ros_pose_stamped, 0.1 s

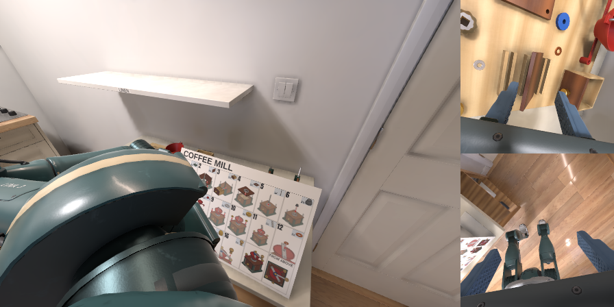R 391 -143 418, 0 0 -100, 0 -100 0, 110. L 161 662 93, 38 37 -85, 71 48 52, 54. Base. Head 57 34. Camera 77 74 558, 45 69 -56, 84 -54 0
right_pose: {position: {x: 0.3914, y: -0.1428, z: 0.4180}, orientation: {x: 1.000, y: 0.000, z: 0.000, w: 0.000}}
right_gripper: {position: 0.1100}
left_pose: {position: {x: 0.1605, y: 0.6617, z: 0.0934}, orientation: {x: 0.440, y: 0.855, z: 0.261, w: 0.086}}
left_gripper: {position: 0.0540}
base: {forward: 0.0000, left: 0.0000, turn_left: 0.000}
head: {pan: 0.998, tilt: 0.599}

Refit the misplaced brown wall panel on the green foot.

right_pose: {position: {x: 0.3913, y: -0.1428, z: 0.4181}, orientation: {x: 1.000, y: 0.000, z: 0.000, w: 0.000}}
left_pose: {position: {x: 0.1683, y: 0.6698, z: 0.0754}, orientation: {x: 0.438, y: 0.856, z: 0.262, w: 0.080}}
base: {forward: 0.0001, left: 0.0000, turn_left: 0.000}
